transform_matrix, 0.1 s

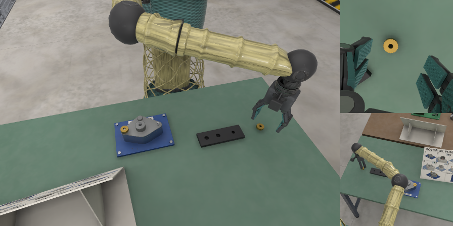R 767 249 77, 1 1 -100, 73 69 1, 77. Camera 1170 -133 664, -63 5 -78, 11 99 -2
matrix: -0.688 0.725 0.013 0.767 0.725 0.688 0.006 0.249 -0.005 0.014 -1.000 0.077; gripper: 0.077

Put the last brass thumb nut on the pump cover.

matrix: -0.756 0.655 0.011 0.764 0.655 0.756 0.002 0.242 -0.007 0.009 -1.000 0.071
